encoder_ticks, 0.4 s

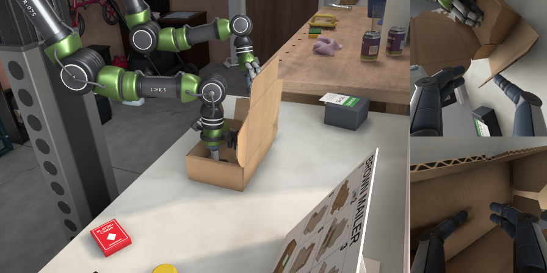R joints -18 15 71 -7 -90 -61, 535 -15 33, 10 51 -85, 15 84 52, 39, tips 0 -28 145, 12 28 146, -12 28 146. L joints 17 3 96 16 -94 -71, 548 217 142, 47 -69 -55, -30 46 -83, 51, tips 0 35 146, 12 -32 146, -12 -33 146. Torso joints 735. Base. Camera 884 -858 607, -39 78 -49, 91 40 -8
1838,2215,2854,1965,1028,1357,39,0,-28,145,12,28,146,-12,28,146,2238,2085,3145,2225,978,1243,51,0,35,146,12,-32,146,-12,-33,146,735,0,0,2048

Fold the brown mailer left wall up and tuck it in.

1842,2216,2831,1970,1052,1354,66,0,-55,147,12,28,146,-12,28,146,2191,2087,3164,2341,963,1194,68,0,46,145,12,-41,146,-12,-41,146,734,0,0,2048
